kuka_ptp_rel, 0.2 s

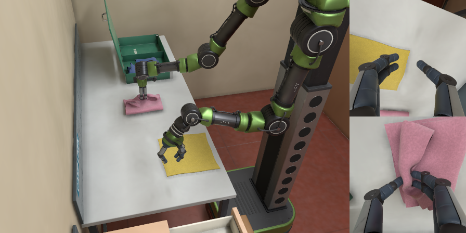R joints 14 24 58 -42 -76 -93, 581 -428 843, 0 -3 -100, 4 100 -3, 15, tips 0 -16 144, 12 16 145, -12 17 146. L joints -10 2 101 -15 -63 -158, 552 163 928, 5 1 -100, 98 17 5, 37, tips 0 28 146, 12 -27 147, -12 -27 147. Torso joints 737. Base. Camera 769 1068 1953, -19 -74 -65, -97 24 1

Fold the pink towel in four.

R: PTP_REL {A1 0.77, A2 0.71, A3 -1.42, A4 -1.31, A5 1.07, A6 0.26}
R: GRIP(15.6)
L: GRIP(37.3)
